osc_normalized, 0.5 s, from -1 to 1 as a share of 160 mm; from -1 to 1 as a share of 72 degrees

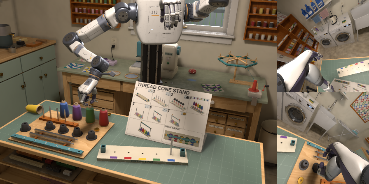R 425 -441 192, 4 -3 -100, 71 -70 5, 9, tips 18 30 107, 18 64 108, 6 44 75, -10 40 66, -22 39 60. L 558 -96 634, 0 0 -100, -100 0 0, 96, tips 15 12 123, 21 -106 124, 4 -106 125, -13 -107 122, -28 -104 102. Base. Camera 1739 -423 840, -90 16 -40, 17 99 2

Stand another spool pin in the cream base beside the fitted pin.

[-0.515, -0.537, -0.114, -0.003, -0.005, -0.128, 0.81, 0.000, 0.000, 0.000, 0.000, 0.000, 0.000, 0.000, 0.000, 0.000, 0.000, 0.000, 0.000, 0.000, 0.000, 0.000, 0.000, 0.000, 0.000, 0.000, 0.000, 0.000, -1.00, 0.000, 0.000, 0.000, 0.000, 0.000, 0.000, 0.000, 0.000, 0.000, 0.000, 0.000, 0.000, 0.000, 0.000, 0.000, 0.000, 0.000, 0.000]
